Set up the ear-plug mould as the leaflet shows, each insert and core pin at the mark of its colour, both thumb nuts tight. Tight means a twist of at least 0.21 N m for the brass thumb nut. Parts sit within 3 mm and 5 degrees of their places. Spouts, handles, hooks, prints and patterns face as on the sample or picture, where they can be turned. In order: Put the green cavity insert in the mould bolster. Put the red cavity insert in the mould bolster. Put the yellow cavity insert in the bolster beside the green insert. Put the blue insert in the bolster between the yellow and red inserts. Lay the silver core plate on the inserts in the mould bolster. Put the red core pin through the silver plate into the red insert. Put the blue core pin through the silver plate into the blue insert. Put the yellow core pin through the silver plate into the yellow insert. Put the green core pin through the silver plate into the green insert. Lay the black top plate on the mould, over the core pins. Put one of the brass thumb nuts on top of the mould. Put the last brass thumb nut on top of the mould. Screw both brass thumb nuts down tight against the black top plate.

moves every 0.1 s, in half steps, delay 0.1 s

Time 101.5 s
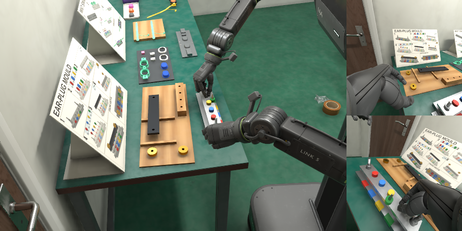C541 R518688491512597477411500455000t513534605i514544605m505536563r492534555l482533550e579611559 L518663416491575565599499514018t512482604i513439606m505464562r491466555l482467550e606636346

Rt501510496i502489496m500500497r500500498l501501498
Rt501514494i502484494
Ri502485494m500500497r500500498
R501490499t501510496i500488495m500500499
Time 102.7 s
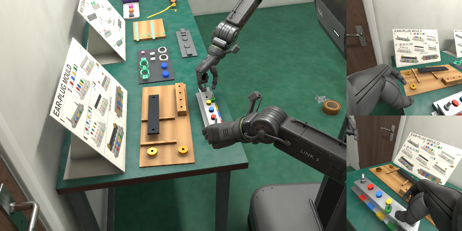C541 R520680490506591459403495476017t512519604i513560605m505537562r492534555l482533550e587610562 L518663416491575565599499514018t512482604i513439606m505464562r491466555l482467550e606636346

R513500496470536499500
R513500496470536499500
R513500496470538499500
R514500497469538498500
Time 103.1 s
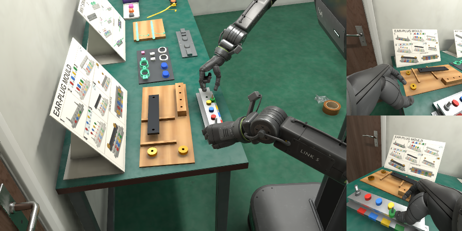C541 R521679488496583444400494498017t512519604i513561605m505537562r492534555l482533550e597617560 L518663416491575565599499514018t512482604i513439606m505464562r491466555l482467550e606636346

R514500497469538498500
R514500497470538499500
R513500496470538499500
R513500496475534500500
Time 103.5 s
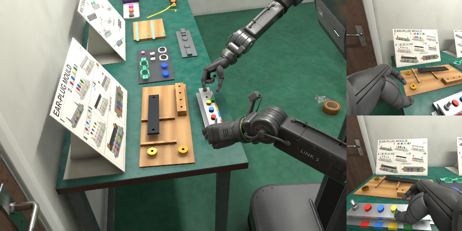C541 R523679488483571432402497521017t512519604i513561605m505537562r492534555l482533550e610625554 L518663416491575565599499514018t512482604i513439606m505464562r491466555l482467550e606636346

R511502497479526499500
R508502497487518499500
hold
R503498500497504500500
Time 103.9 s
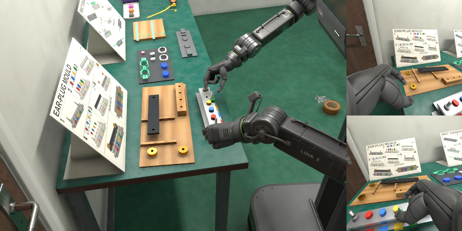C541 R524679487475565428406500533017t512519604i513561605m505537562r492534555l482533550e618630548 L518663416491575565599499514018t512482604i513439606m505464562r491466555l482467550e606636346

hold
hold
hold
R498514493
R496528487
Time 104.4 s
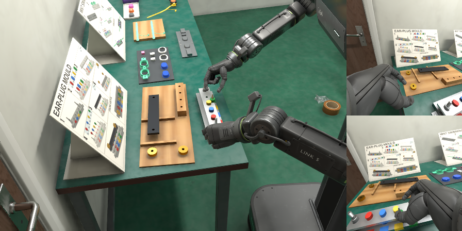C541 R524679487474564428406500533017t512519604i513561605m505537562r492534555l482533550e618630547 L518663416491575565599499514018t512482604i513439606m505464562r491466555l482467550e606636346

R497538486
R498538490
R500534494
R501526496
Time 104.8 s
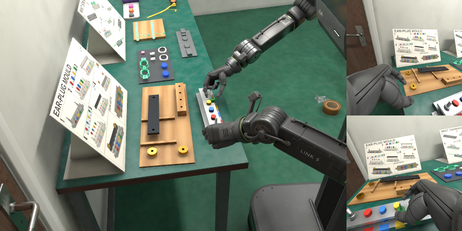C541 R523685485474564428406500533017t512519604i513561605m505537562r492534555l482533550e617633544 L518663416491575565599499514018t512482604i513439606m505464562r491466555l482467550e606636346

R501516499
hold
hold
hold
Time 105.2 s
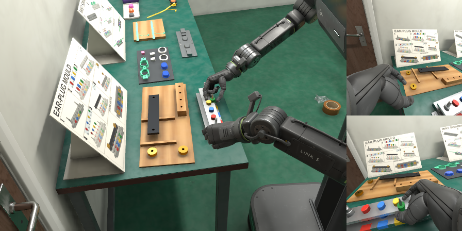C541 R523688485475564428406500533017t512519604i513561605m505537562r492534555l482533550e617634543 L518663416491575565599499514018t512482604i513439606m505464562r491466555l482467550e606636346

Rt500502500i500499500 L503500483500496500500
Rt500505500i500496500 L504500465501488501500
L504500435501480501500
Rt500504500i500496500 L504500412501472501500
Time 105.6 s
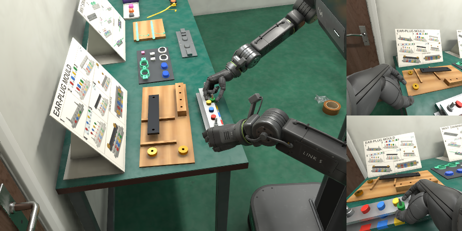C541 R523688485475564428406500533012t512522604i513558605m505536562r492534555l482533550e617634543 L518663411487575565598500519018t512482604i513439606m505464562r491466555l482467550e609634344

Rt500504500i500496500 L504500395501466501500
Ri500496500 L504500392501466501500
Rt500503500i500496500 L505500408501470501500
Rt500504500i500496500 L503500431501478501500
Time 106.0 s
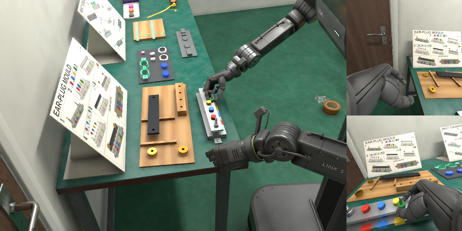C541 R523688485475564428406500533007t512525604i513554606m505536562r492534555l482533550e617634543 L518663393475574563593500537018t512482604i513439606m505464562r491466555l482467550e618631341

Rt500502499i500498499 L503500459501486501500
R501498501t501507498i501492498m500500499r500500499l500500499
R501484501t501512496i502488496m500500497r500500497l501500498
R500466500t501512496i502487496
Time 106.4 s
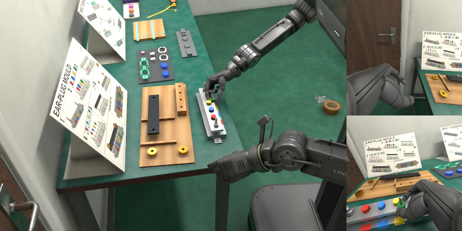C541 R523688485475564428406500533005t513526604i513553605m505537561r492534554l482533549e617634543 L518663388471573562591500542018t512482604i513439606m505464562r491466555l482467550e621630341

R500448497503500500500t501513496i502487496m500500497l501500498
R497444494507498501500m500500497r500500498l500500498
R490458485520492502500r500500498l500500498
R481478476531488502500m500500497r500500498l500500498e459502505
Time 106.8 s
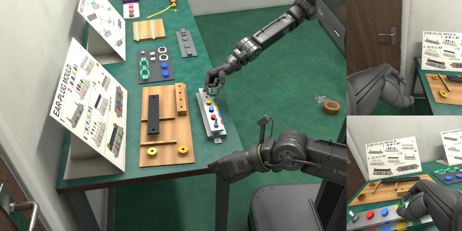C541 R522680484475567430405498532005t512527604i513552605m505537557r492534551l482533547e617632545 L518663388471573561590500543018t512482604i513439606m505464562r491466555l482467550e621630341

R475496471540484502500 L500500500
R473502468544482503500m500500498r499500498l500501498
R473504468544482503500m500500498r499500498
R474504467544482503500
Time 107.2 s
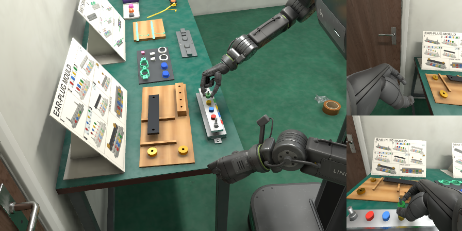C541 R518680479480582447403490521005t512527604i513552605m505537554r492534549l482533544e608634544 L518663388471573561590500543018t512482604i513439606m505464562r491466555l482467550e621630341

R474504467544482503500
R475506465544482503500m500501499r500501499l500501499
R475506465544482503500
R474506467544484503500
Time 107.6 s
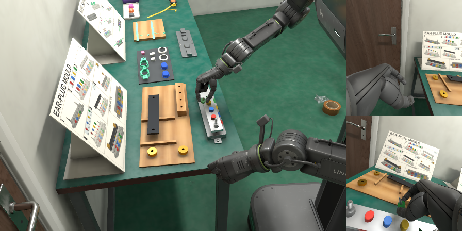C541 R513682474483593468401485508006t512527604i513552605m505538553r491535548l482534544e598638539 L518663388471573561590500543018t512482604i513439606m505464562r491467555l482467550e621630341

R474506467544484503500
R474506467545484502500r500501499l500501499
R475506465544482503500
R477506466544482503500
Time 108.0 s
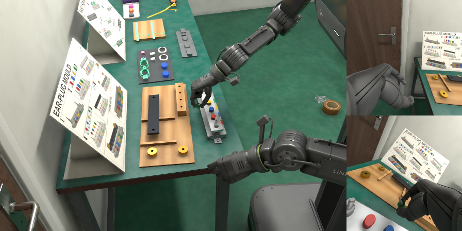C541 R508683469484598491402483494006t512527604i513552605m505538553r492536547l481535543e589641531 L518663388471573561590500543018t512482604i513439606m505464562r491467555l482467550e621630341

R477506466544482503500
R477506466544482503500e443504453
R477508466544484503500
R475508468544484503500
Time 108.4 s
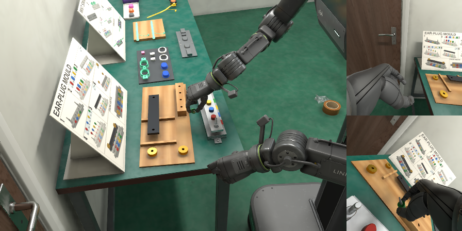C541 R504685464481597515403485479006t512527604i513552605m505538553r492536547l481535543e580642523 L518663388471573561590500543018t512482604i513439606m505464562r491467555l482467550e621630341

R474508467544484503500
R474508467544482503500
R477508466544482503500
R477510466542482502500
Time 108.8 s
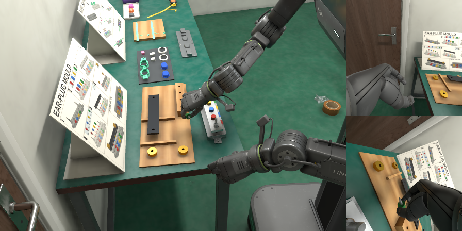C541 R499686459477590538406490466006t512527604i513552605m505538553r492536547l481535543e573641514 L518663388471573561590500543018t512482604i513439606m505464562r491467555l482467550e621630341

R478510468542484502500
R478512471540484502500
R485522478530488501500
R493530487518492501500
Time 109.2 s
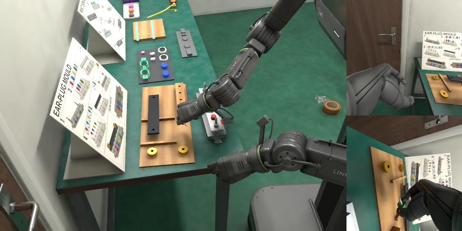C541 R495688454472579555410498457006t512527604i513552605m505538553r492536547l481535543e567640504 L518663388471573561590500543018t512482604i513439606m505464562r491467555l482467550e621630341

R499526496
hold
R501504501
hold
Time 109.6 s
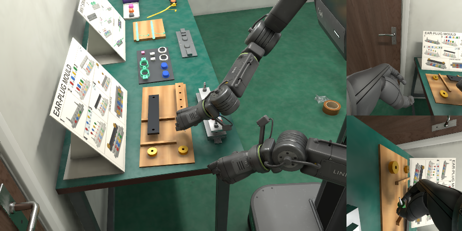C541 R495692454471577558411500455006t512527604i513552605m505538553r492536547l481535543e567640502 L518663388471573561590500543018t512482604i513439606m505464562r491467555l482467550e621630341

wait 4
R501500504
hold
hold
R503498503
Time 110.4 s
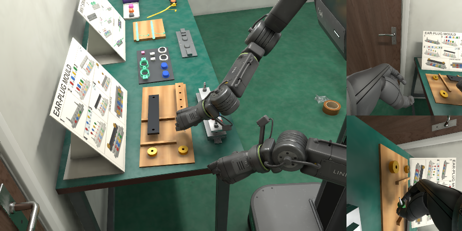C541 R495692454471577557411500455006t512527604i513552605m505538553r492536547l481535543e567640502 L518663388471573561590500543018t512482604i513439606m505464562r491467555l482467550e621630341

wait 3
R501504501
R501510501
R501516501
R501518501
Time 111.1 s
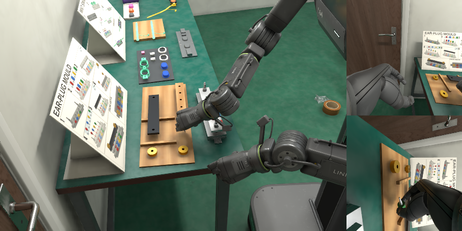C541 R495693454471577557410500455006t512527604i513552605m505538553r492536547l481535543e567641502 L518663388471573561590500543018t512482604i513439606m505464562r491466555l482467550e621630341

R501518501
R501516501e496496493
R501512501e496496496
hold
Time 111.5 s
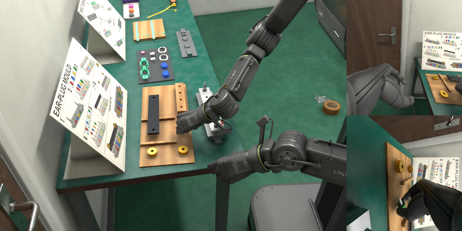C541 R495696454471577558410500455006t512527604i513552605m505538553r492536547l481535543e567640501 L518663388471573561590500543018t512482604i513439606m505464562r491467555l482467550e621630341

hold
hold
Rt502510497i501491497
Rt500503499i500497499
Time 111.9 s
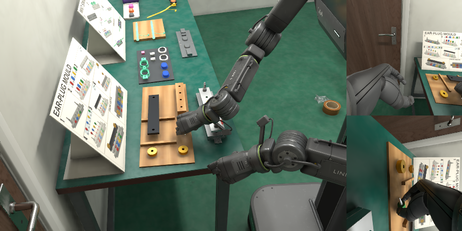C541 R495697454471577557411500455006t513527604i513552605m505538553r492536547l481535543e567640501 L518663388471573561590500543018t512482604i513439606m505464562r491467555l482467550e621630341

Rt500499500i500501500
Rt500499500i500501500
Rt500498500i500502500
Rt500498500i500502500
Rt500496500i500503500
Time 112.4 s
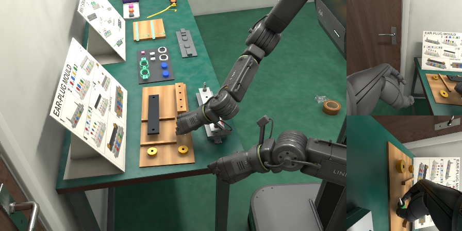C541 R495697454471577557411500455009t513524604i513555605m505538553r492536547l481535543e567640501 L518663388471573561590500543018t512482604i513439606m505464562r491467555l482467550e621630341

Rt500497500i500503500m500500502r500499502l500500501
Rm500499506r500499505l501498503
Rm500498506r500499504l501498505
Rt500499500l501497504
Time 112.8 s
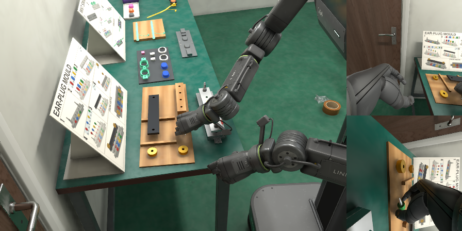C541 R495697454471577557411500455013t512521604i513558605m505537557r492535550l482534545e567640501 L518663388471573561590500543018t512482604i513439606m505464562r491467555l482467550e621630341

Rm500499503r500498503l500499504
Rm500500502
Rm500500502r500499502
Rr500500501
R503498503494500497500m500501501r500501501
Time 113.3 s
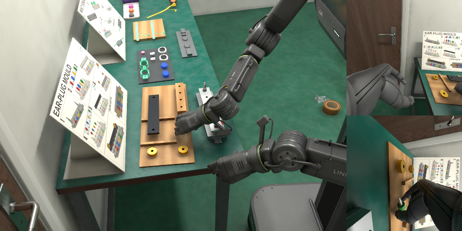C541 R495697454471577557411500455014t512521604i513558605m505535561r492533554l482533549e567640501 L518663388471573561590500543018t512482604i513439606m505464562r491467555l482467550e621630341

R501498504487500493500m500501501
R500496506476500488500m500501501r500501501
R499496507467500482500
R499494507460500481500
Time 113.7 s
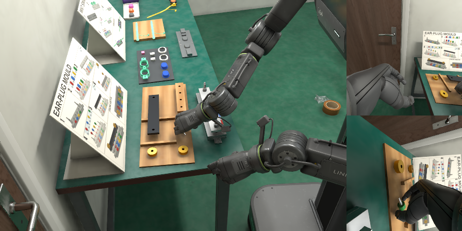C541 R495697454476584548411500455014t512521604i513558605m505536562r492534555l482533549e567640504 L518663388471573562590500543018t512482604i513439606m505464562r491467555l482467550e621630341

R499494507459500480500
R497496509456500480500
R497496509456500480500
R497496509456500480500
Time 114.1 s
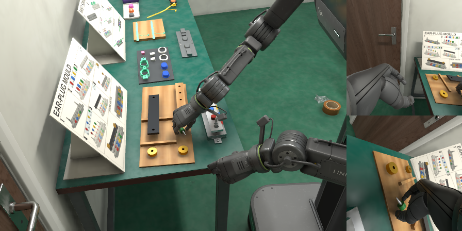C541 R494697455487596526411500455014t512521604i513558605m505536562r492534555l482533549e568639511 L518663388471573562590500543018t512482604i513439606m505464562r491467555l482467550e621630341

R497496509457500478500
R497496509457500478500
R497498509457500478500
R497500509457500478500
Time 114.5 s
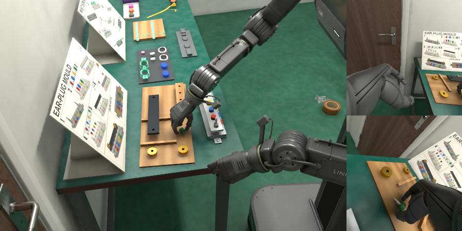C541 R494697455500600501411500455014t512521604i513558605m505536562r492534555l482533549e567638517 L518663388471573561590500543018t512482604i513439606m505464562r491467555l482467550e621630341

R497500509456500480500e486482531
R497500509456500480500
R497498509456500480500
R497498509456502477500
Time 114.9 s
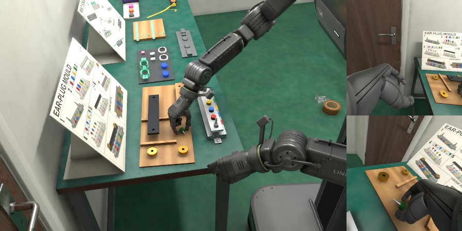C541 R494697455512596476411500455014t512521604i513558605m505536562r492534555l482533549e565635522 L518663388471573561590500543018t512482604i513439606m505464562r491467555l482467550e621630341

R497500509456502477500
R497500509457502478500
R497500509456500480500
R499502507456500480500
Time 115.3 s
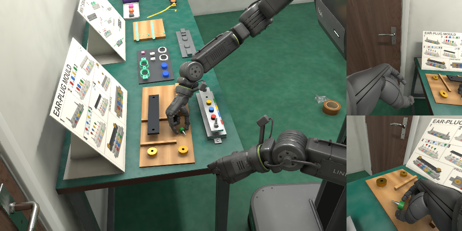C541 R494697456524585453411501455014t512521604i513558605m505536562r492534555l482533549e564634522 L518663388471573561590500543018t512482604i513439606m505464562r491466555l482467550e621630341

R499502504459500480500
R500500503464500482500
R501498501473500488500
R501498501483500492500
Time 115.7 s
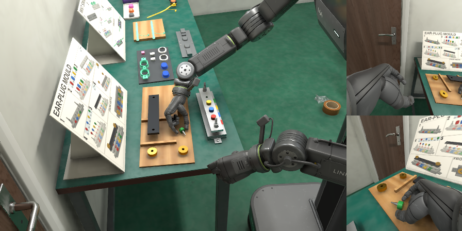C541 R493697456532570436411500455014t512521604i513558605m505536562r492534555l482533549e563635516 L518663388471573561590500543018t512482604i513439606m505464562r491466555l482467550e621630341

hold
hold
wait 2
Rt500504500i500495500
hold
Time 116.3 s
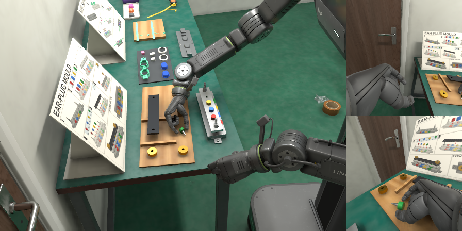C541 R493697456534567434411500455014t512521604i513558605m505536562r492534555l482533549e562635515 L518663388471573561590500543018t512482604i513439606m505464562r491467555l482467550e621630341

Rt500504500i500494500
Rt500503500i500494500
Rt500503500i500494500
Rt500502500i500496499
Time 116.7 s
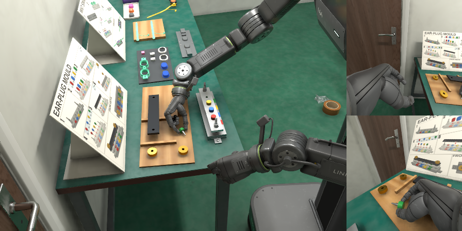C541 R493697456533567434411500455008t512524604i513552606m505537562r492534555l482533549e562635515 L518663388471573561590500543018t512482604i513439606m505464562r491467555l482467550e621630341

Rt501508498i502492497m500500499r500500499l501500499
Rt501514495i502487494m500500497r500500497l501500498
R501490501t501515495i502487495
R503472500t501516495i502486495m500500497l501500498
